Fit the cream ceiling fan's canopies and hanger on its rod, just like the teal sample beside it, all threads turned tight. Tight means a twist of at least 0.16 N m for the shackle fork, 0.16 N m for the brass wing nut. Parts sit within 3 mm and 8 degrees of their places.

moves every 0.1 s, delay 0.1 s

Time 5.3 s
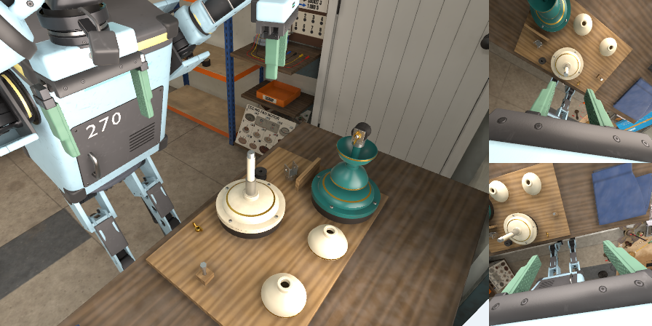C540 R456565343502600499432500426093e394544310 L517572394500600501474501403050e520534468

R522528499495534496461e499485507 L522548491500481500500e510518497
R529537498494544494500e508493506 L521548490499481500500e509518495
R532542497494549492500e516499506 L522548489499481500500e509518493
R533541498494550490500 L522547489500481500500e508519491
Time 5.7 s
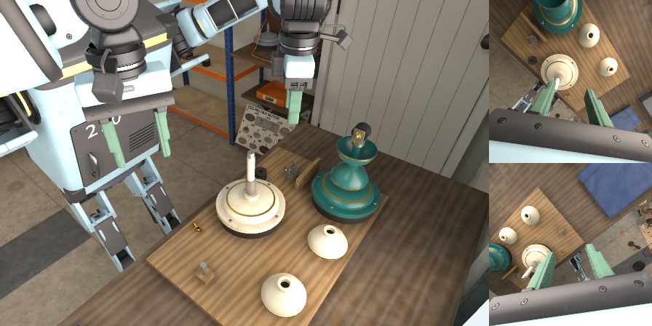C540 R468580342505599488402503478054e397541313 L526593389499600500503500400050e525542466

R533541499494550488500 L521546489500481499500e507519489
R532543500495550486500e514503504 L522548489500481499500e506521488
R532542501496548485500e528508510 L522547489500481500500e504521487
R532539501496547484500e533514510 L521544489499482500500
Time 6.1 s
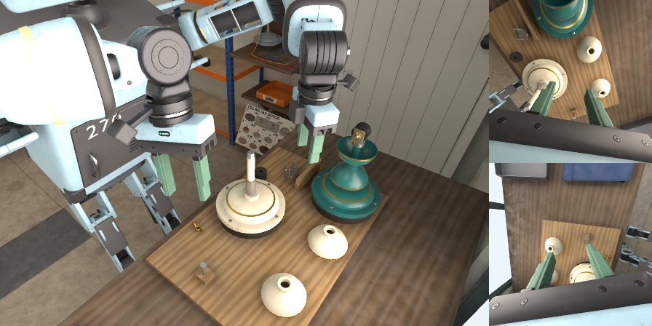C540 R481599342510596475415522549054e408542317 L535614385499600501532502405050e527552460

R533539502496547482500e533516510 L522543488499482499500
R532545502498547480500 L521550489500481500500
R532541503498546478500 L522546487500481499500
R532542503499546477500 L522546488500481499500
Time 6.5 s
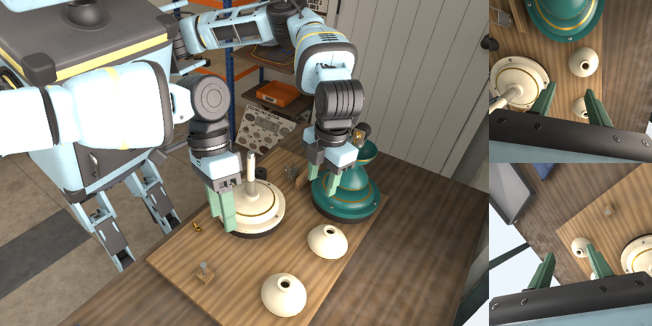C540 R495616343515591463475540588054e423550323 L544634379499600501557501418050e528563452

R532542504499545475500 L520544489499482499500e497528479
R532542504499545473500 L517539490499484499500e495524480
R532542505500544472500 L512528492500488500500
R530543505501542471500 L507519495500491500500
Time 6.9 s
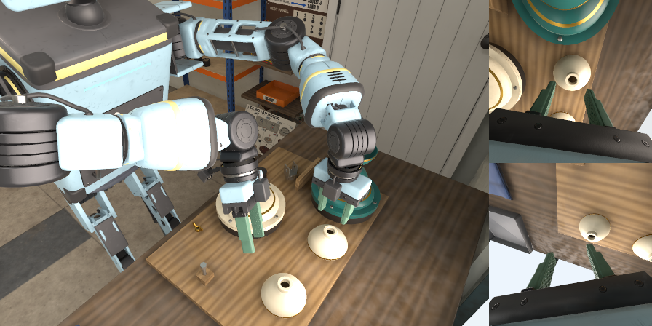C540 R509634345520585451550535579054e437562332 L551651375499600501575501434050e526574444

R527538504501538471500 L503509497
R524534504502534473500
R517525502502526479500 L500500500
R510517501501517486500
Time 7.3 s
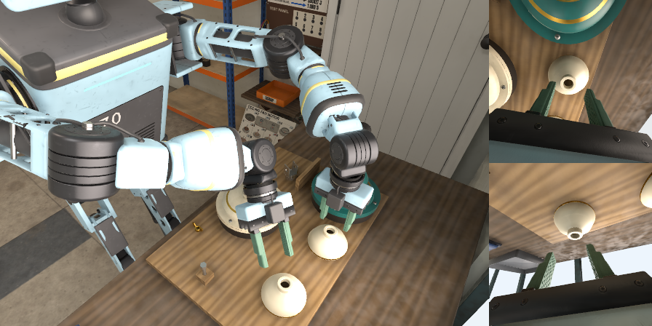C540 R519649346523578442590505543054e445576340 L552653374500600501578501437050e525576443

R505508500500508492500
hold
hold
R501508494 L498507500
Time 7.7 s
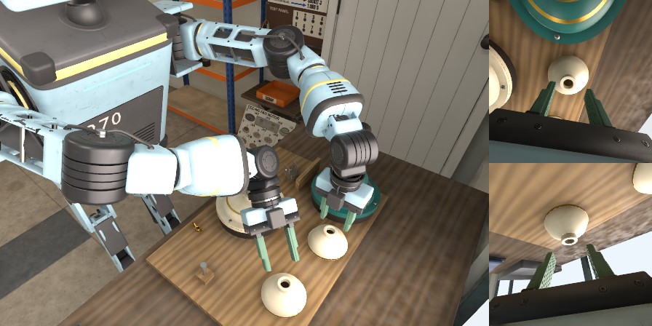C540 R520651346524577440593499537054e446579342 L552653374500600501577501437050e525576443

R504516489 L496515500500500501500
R505520486 L496520500
R505518487 L499518500
R504513489500500500500 L500515500
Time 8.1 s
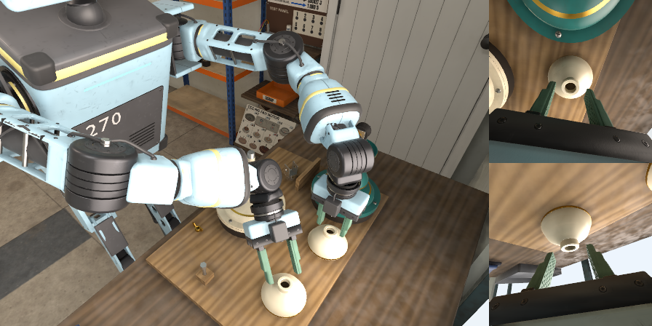C540 R522658341524577440593499537054e446584342 L551660374499600501578502437050e525580442

R503509493 L500510500
L500505500
hold
R500500500
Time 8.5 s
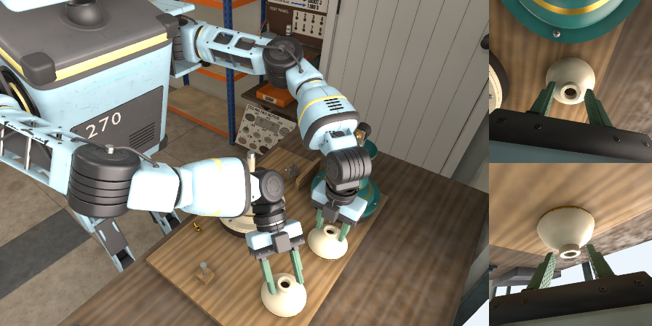C540 R523660339524577440593499537054e446586342 L551663374499600501578501437050e525582442

R500500500500500500460e501497502 L499500500500500500460
R500500500500500500460 L500500500500500500460
R500499500500500500460 L500500500500500500460
R500501500500500500466 L500500500500500500465
